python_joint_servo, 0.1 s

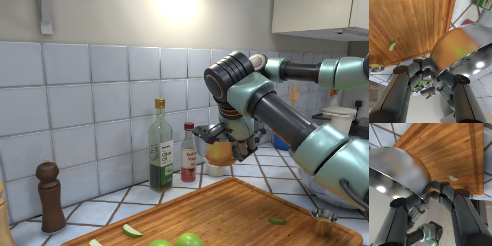R joints 57 -12 35 30 -101 128, 601 10 192, -27 54 -80, -46 -80 -38, 2, tips 0 -11 146, 12 9 146, -12 7 146. L joints 19 -6 99 -154 98 -2, 563 81 190, 28 -53 -80, 92 -8 38, 0, tips 0 7 144, 12 -6 146, -12 -4 145. Torso joints 900. Camera 173 573 410, 75 -61 -24, -63 -78 1
right.servo_j([0.987, -0.204, 0.603, 0.518, -1.769, 2.228])
right.gripper.move(0.002)
right.move_thumb(0.000, -0.011, 0.146)
right.move_index(0.012, 0.009, 0.146)
right.move_middle(-0.012, 0.007, 0.146)
left.servo_j([0.325, -0.109, 1.735, -2.686, 1.703, -0.034])
left.gripper.move(0.000)
left.move_thumb(0.000, 0.007, 0.144)
left.move_index(0.012, -0.006, 0.146)
left.move_middle(-0.012, -0.004, 0.145)
torso.move(0.900)

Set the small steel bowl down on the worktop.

right.servo_j([0.986, -0.204, 0.604, 0.519, -1.769, 2.228])
right.gripper.move(0.012)
right.move_thumb(0.000, -0.018, 0.146)
right.move_index(0.012, 0.017, 0.146)
right.move_middle(-0.012, 0.017, 0.146)
left.servo_j([0.324, -0.108, 1.739, -2.684, 1.702, -0.035])
left.move_thumb(0.000, -0.022, 0.124)
left.move_index(0.012, 0.019, 0.131)
left.move_middle(-0.012, 0.018, 0.132)
